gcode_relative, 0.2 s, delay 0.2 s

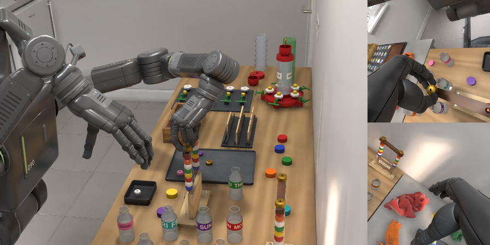R 437 -303 432, 0 0 -100, 100 0 0, 96, tips 15 -12 123, 21 106 124, 4 106 125, -13 107 122, -28 104 102. L 486 66 247, 0 -1 -100, 73 68 -1, 13, tips 15 -31 124, 24 -59 125, 6 -60 125, -10 -43 56, -22 -42 51. Base. Camera 745 -1081 914, -20 87 -46, 98 20 -5

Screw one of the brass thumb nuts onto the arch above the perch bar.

T1 G91 G1 X-0.5 Y1.1 Z0.5
T2 G91 G1 X-0.4 Y1.3 Z0.1 A0.0 B0.0 C0.0 S0.6
